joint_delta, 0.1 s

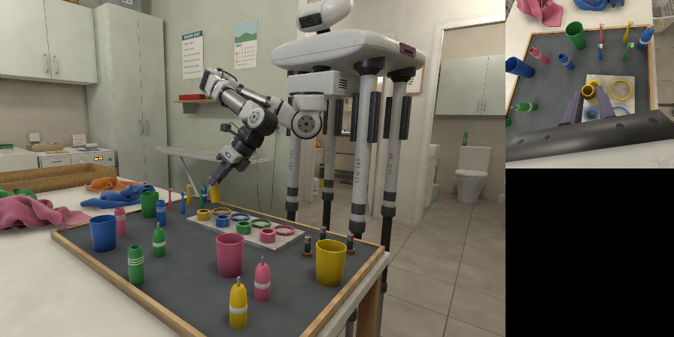R joints 52 113 -97 140 -102 100 -29, 612 -32 146, 32 -54 -78, -89 -45 -5, 25. Torso joints 679. Base. Camera 1090 669 333, -65 -74 -17, -75 66 2

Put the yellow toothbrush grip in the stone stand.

R487519455506455518505475
